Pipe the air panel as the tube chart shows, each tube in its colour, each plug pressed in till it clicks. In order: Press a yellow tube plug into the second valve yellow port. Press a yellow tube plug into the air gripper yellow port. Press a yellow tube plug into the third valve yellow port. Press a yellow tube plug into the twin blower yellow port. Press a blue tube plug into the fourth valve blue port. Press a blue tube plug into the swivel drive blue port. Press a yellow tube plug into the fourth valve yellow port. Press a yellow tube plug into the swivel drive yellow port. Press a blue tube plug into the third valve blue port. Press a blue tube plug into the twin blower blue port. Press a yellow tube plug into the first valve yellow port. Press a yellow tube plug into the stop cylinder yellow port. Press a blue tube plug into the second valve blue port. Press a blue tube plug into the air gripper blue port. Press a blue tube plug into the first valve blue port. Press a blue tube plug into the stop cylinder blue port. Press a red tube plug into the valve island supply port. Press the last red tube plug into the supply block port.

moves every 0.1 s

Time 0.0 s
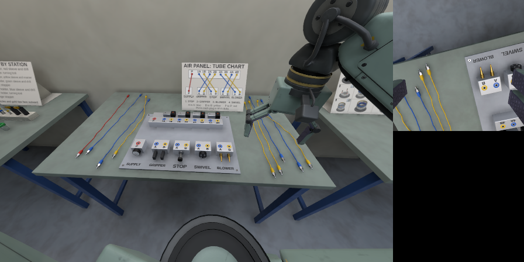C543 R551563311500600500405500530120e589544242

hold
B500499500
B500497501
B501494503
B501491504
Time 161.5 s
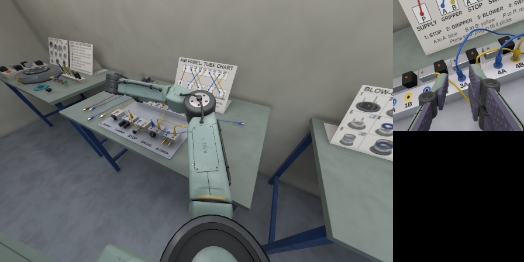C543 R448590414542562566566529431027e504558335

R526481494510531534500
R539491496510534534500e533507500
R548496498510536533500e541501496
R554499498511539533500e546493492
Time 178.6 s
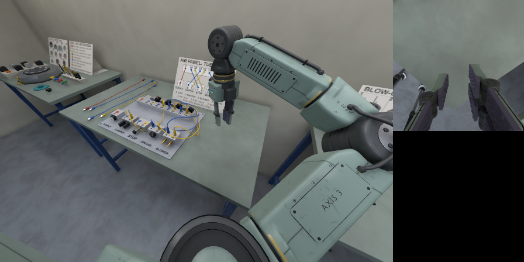C543 R525577348510599493592493539026e578544289

R503500500
hold
hold
hold
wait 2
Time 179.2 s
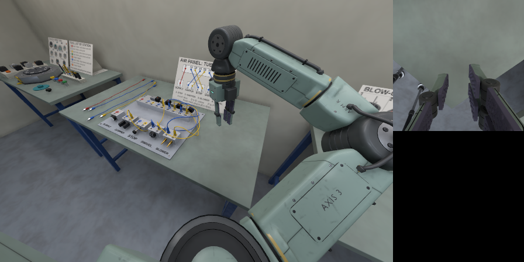C543 R526577348511599493592493539026e578544289

B500502499
B499504499
B499505498
B499506497
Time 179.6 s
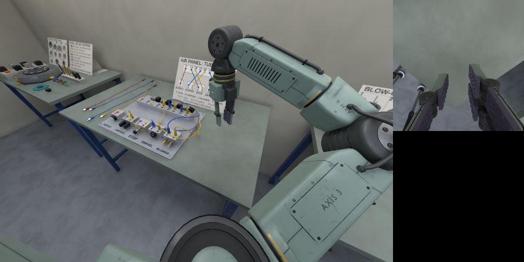C543 R526577348511599493592493539026e578544289

B499508497
B498510497
B498511496
B497512495
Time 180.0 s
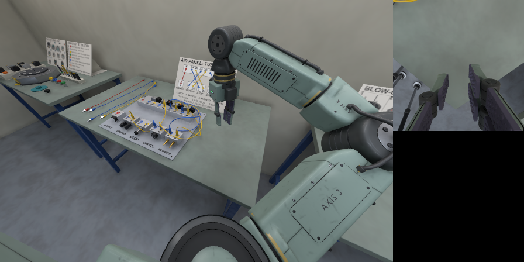C543 R526577348511599493592493539026e578544290

B497513495
B497515494
B497517494
B497518493
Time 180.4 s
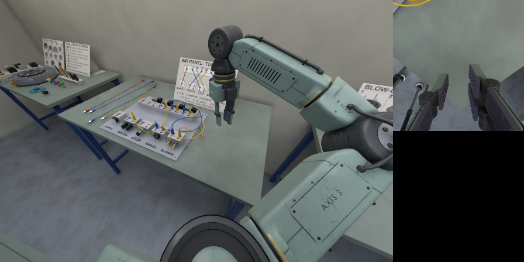C543 R526577348511599493592493539026e579544289

B497519493
B497520492
B496522492
B496523491
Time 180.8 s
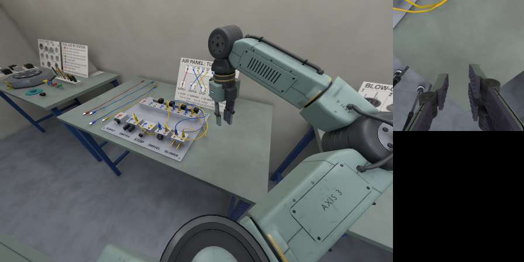C543 R526577348511599493592493539026e579544289

B495524491
B495526490
B495527490
B495528489
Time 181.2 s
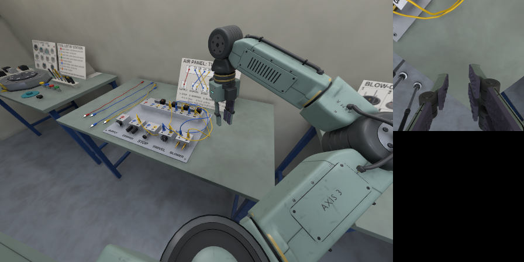C543 R526577348511599493592493539026e579544290

B495529489
B495531488
B494532488
B494532488
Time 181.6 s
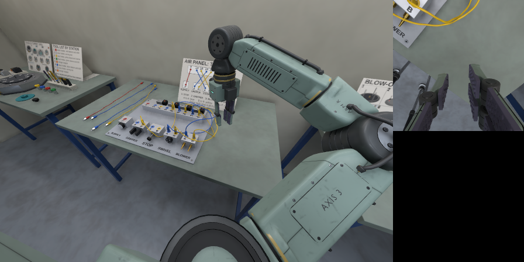C543 R526577348511599493592493539026e579544290

B494534487
B494535486
B494535487
B494536487
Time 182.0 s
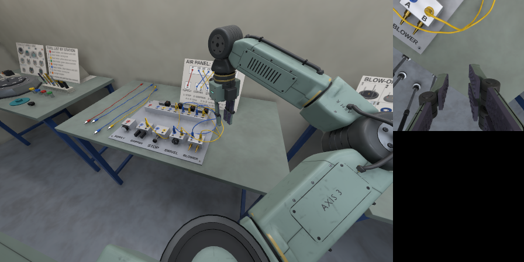C543 R526577348511599493592493539026e579544290

B493537486
B493538485
B493540485
B493541485
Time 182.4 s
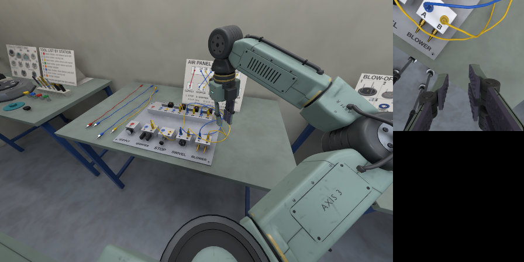C543 R526577348511599493592493539026e579544290

B493542484
B493542484
B493542484
B492542483
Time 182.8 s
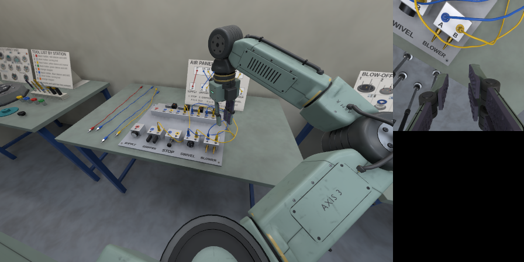C543 R526577348511599493592493539026e580544290

B492543483
B492544483
B493545483
B493545483
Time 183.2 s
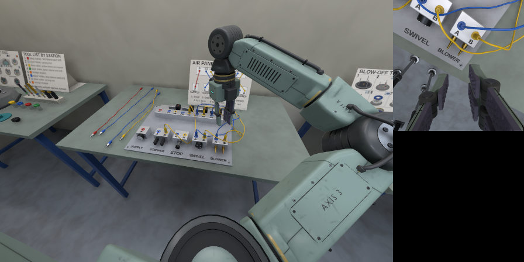C543 R525577348511599493592493539026e580544290

B492546483
B492546483
B492546482
B492547482
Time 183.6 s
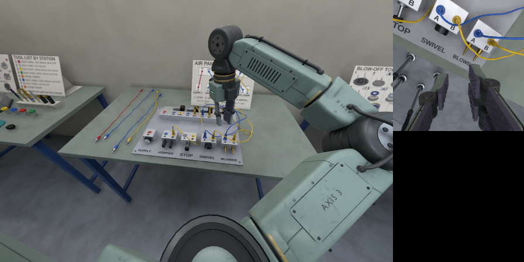C543 R526577348511599493592493539026e580544290

B492546483
B491548482
B491548482
B492548481
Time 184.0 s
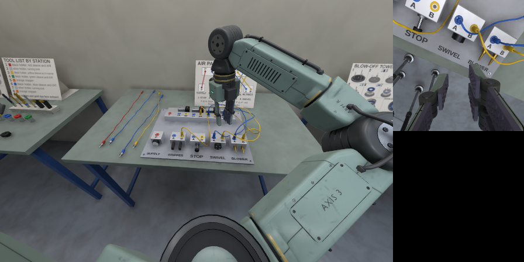C543 R525577348511599493592493539026e580544290

B492548481
B492547482
B492547482
B492547482
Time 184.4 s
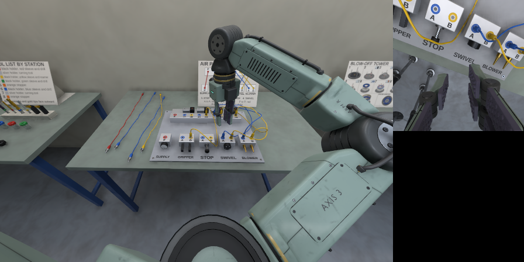C543 R526577348511599493592493539026e580544290

B492548482
B492548482
B492547482
B491547482
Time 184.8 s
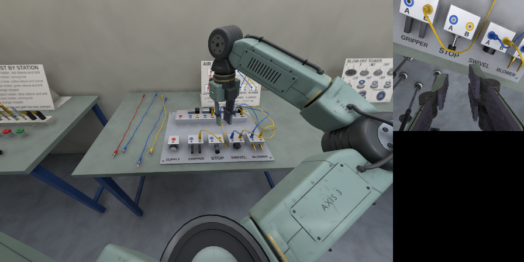C543 R525577348511599493592493539026e580544290

B491548482
B492546483
B493546483
B492546482
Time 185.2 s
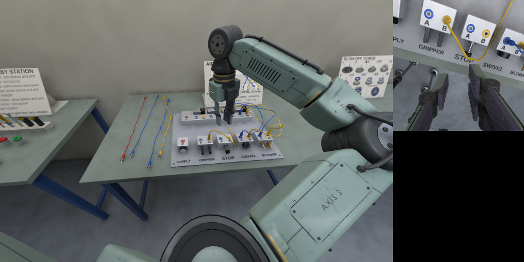C543 R525577348511599493592493539026e580544290

B492546482
B492545483
B492544483
B492543484
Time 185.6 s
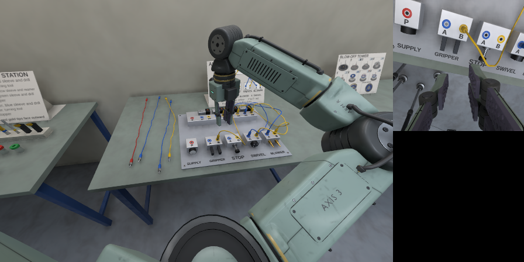C543 R525577348511599493592493539026e579544290

B493544483
B493543484
B493542484
B492541484
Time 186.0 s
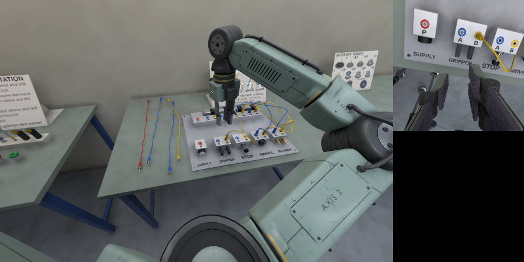C543 R526577348511599493592493539026e579544290

B493541484
B493540485
B493539486
B493538486
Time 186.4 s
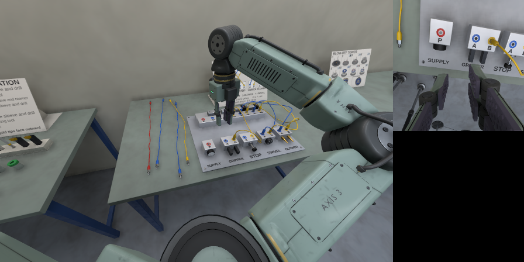C543 R525577348511599493592493539026e579544290

B494537485
B494536486
B494535487
B494534487
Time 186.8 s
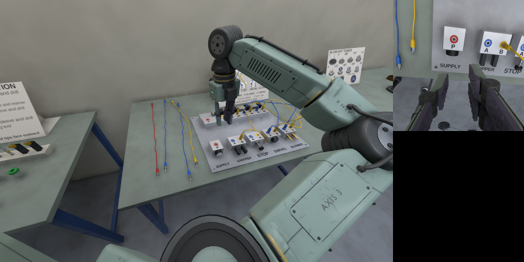C543 R526577348511599493592493539026e579544290

B494533487
B494532488
B494531488
B495529489
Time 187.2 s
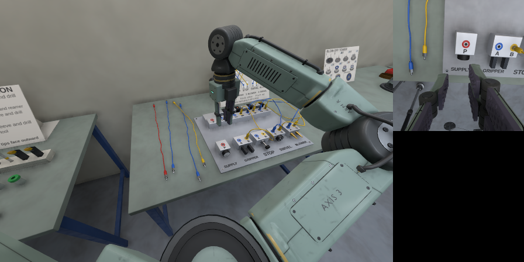C543 R526577348511599493592493539026e579544290

B495528490
B495527490
B495526490
B495525490
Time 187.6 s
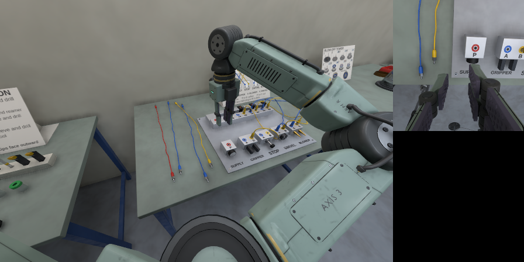C543 R526577348511599493592493539026e579544290

B496524491
B496523491
B496521492
B496519493
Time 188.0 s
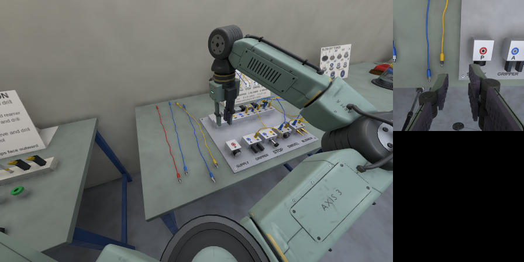C543 R526577348511599493592493539026e579544289

B497518493
B497517493
B497516494
B498514495
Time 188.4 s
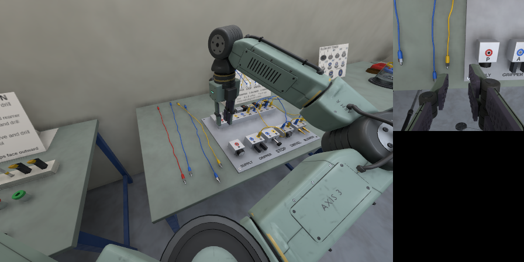C543 R526577348511599493592493539026e579544289

B498513495
B498511496
B498510496
B498508497
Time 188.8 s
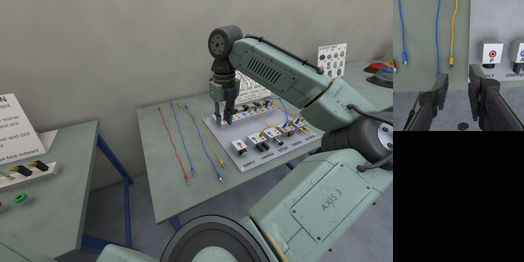C543 R526577348511599493592493539026e578544290

B499507497
B499505498
B499504499
hold
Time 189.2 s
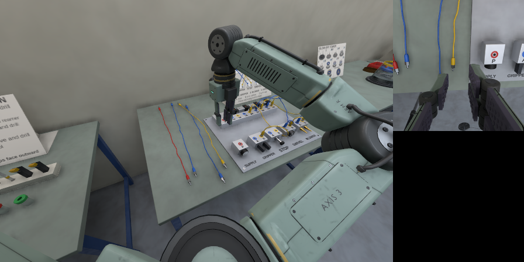C543 R526577348511599493592493539026e578544289

B500501499
hold
hold
hold
R500504499
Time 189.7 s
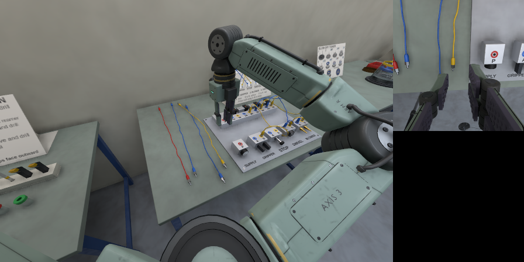C543 R526577348511599493592493539026e578544289

R501510497
R503523494500501500500
R503536491e510507487
R504546488e511503482
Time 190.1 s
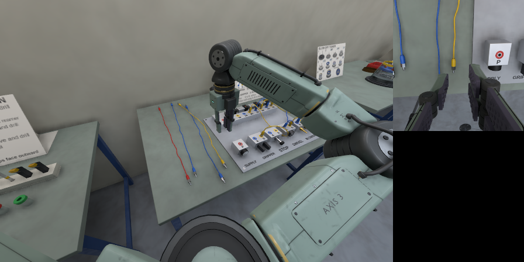C543 R526587345511599493592493538026e581548287

R505549487500501500500e512511484
R504547488e512519489
R503541489500501501500e510519492
R502530492
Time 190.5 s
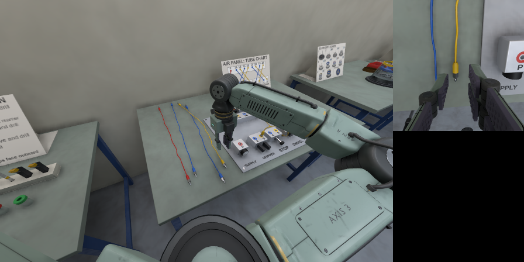C543 R528607340511599492593493537026e585554281

R502517495500501500500
R501507498
hold
hold
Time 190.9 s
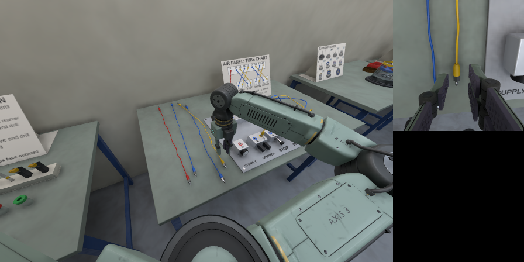C543 R529612339511599492593493536026e587556280

hold
R501507499
R502516498
R502526497e504512498
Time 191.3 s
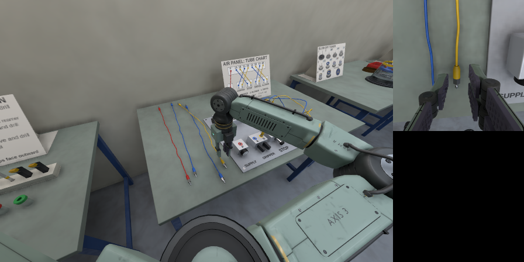C543 R529616338511599492593493536026e587558280

R501530497499500501500e504513498
R501528497
R501520499
R500512500
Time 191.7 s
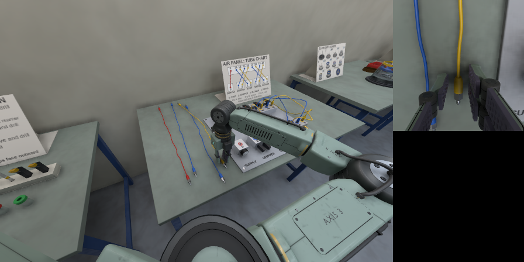C543 R529627337510599491593494536026e588564280

R500505500
R500502500
hold
R500502500500500500474
hold
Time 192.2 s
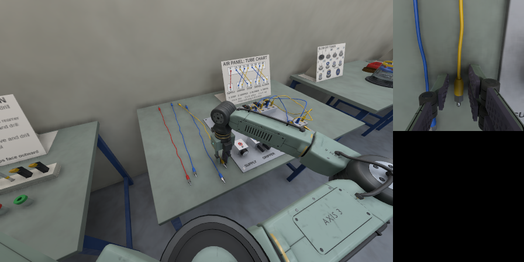C543 R529627337510599491593494536024e589565280

hold
R501502501500500499500
hold
hold
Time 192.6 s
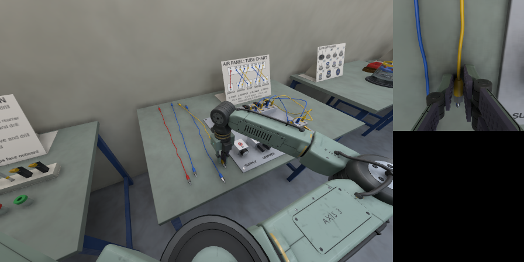C543 R529627337510599491593494537013e588565280

hold
hold
hold
hold
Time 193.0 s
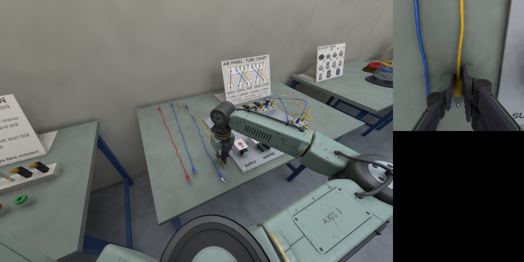C543 R529627337510599491593494536013e588565280

R500496500500500500500
R500490500
R501478499501500501500e500488494
R502467498504500501500e501483489
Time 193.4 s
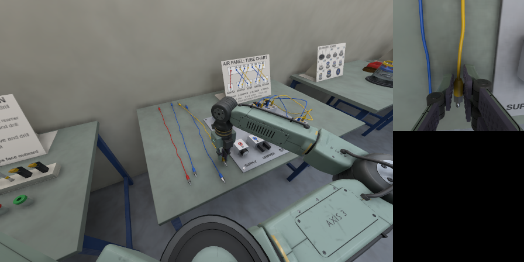C543 R529621337509599493593494536012e588562279

R502456495507501501500e503481481
R503447493510502501500e503479476
R505439491512502501500e504479468
R506432490515503501500e503480465
